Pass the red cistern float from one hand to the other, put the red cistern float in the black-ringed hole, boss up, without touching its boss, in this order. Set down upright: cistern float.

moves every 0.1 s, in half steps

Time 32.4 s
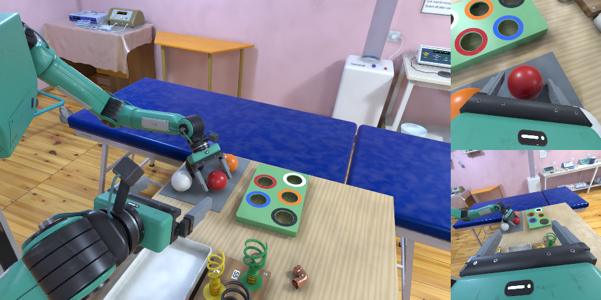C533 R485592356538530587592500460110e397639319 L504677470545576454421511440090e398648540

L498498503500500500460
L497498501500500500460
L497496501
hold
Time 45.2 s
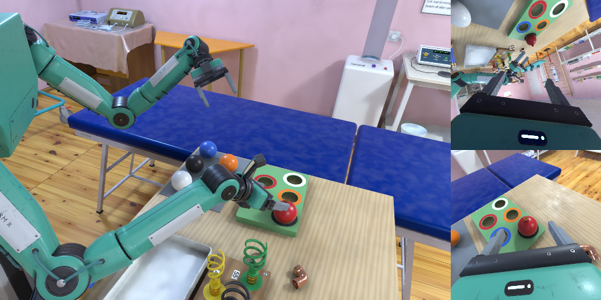C533 R541652424570556544555497417096e425647357 L504609496543551426588458522090e409642528

R477454488
R487476495
R494488499
hold
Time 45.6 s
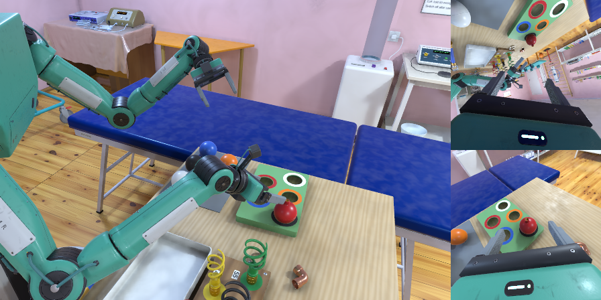C533 R538646423570556544555497417096e425646354 L504609496543551426588458522090e409642528

hold
R498498499
hold
hold
hold
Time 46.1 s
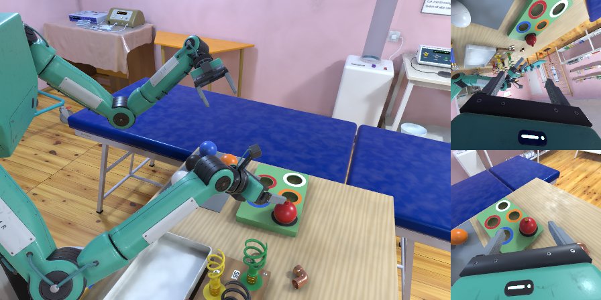C533 R538646422570556544555497417096e425646354 L504609496543551426588458522090e409642528

hold
hold
hold
hold
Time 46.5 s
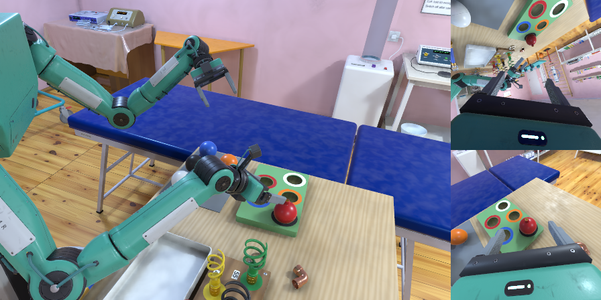C533 R538646422570556544555497417096e425646354 L504609496543551426588458522090e409642528

hold
hold
hold
hold
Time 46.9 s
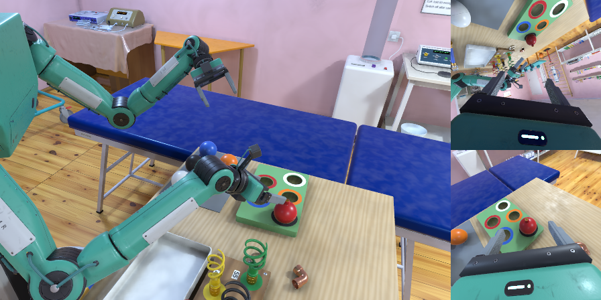C533 R538646422570556544555497417096e425646354 L504609496543551426588458522090e409642528

done
